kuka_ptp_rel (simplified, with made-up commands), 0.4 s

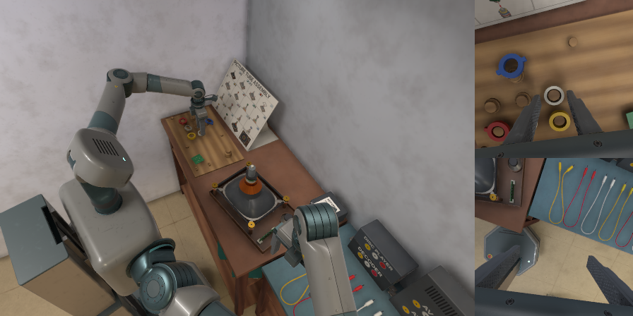R joints 124 76 -81 129 -55 115 -118, 348 -399 379, 0 0 -100, 0 -100 0, 128. L joints 97 58 -115 85 95 -71 10, 628 485 49, 0 0 -100, -26 -97 0, 50. Torso joints 634. Base. Camera 54 -508 1144, 42 50 -76, 78 -63 2

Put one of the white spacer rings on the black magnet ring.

L: PTP_REL {A1 -1.30, A2 -0.30, A3 0.02, A4 -0.43, A5 -0.40, A6 1.13, A7 0.03}
